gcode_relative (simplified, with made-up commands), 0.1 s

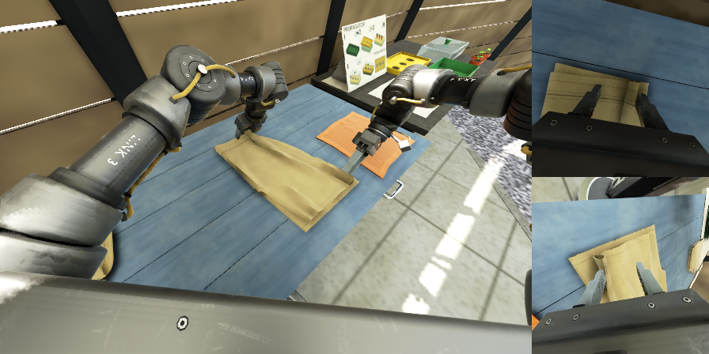R 524 -231 871, -48 46 -74, -51 54 67, 55. L 713 143 846, 30 36 -88, 70 -71 -5, 66. Base. Head 5 52. Camera 125 6 1312, 61 5 -79, 9 -100 0

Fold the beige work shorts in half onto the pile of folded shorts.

T1 G91 G1 X5.1 Y-4.6 Z6.5
T2 G91 G1 X1.6 Y-2.0 Z7.0 A-0.5 B-0.6 C0.0 S65.5
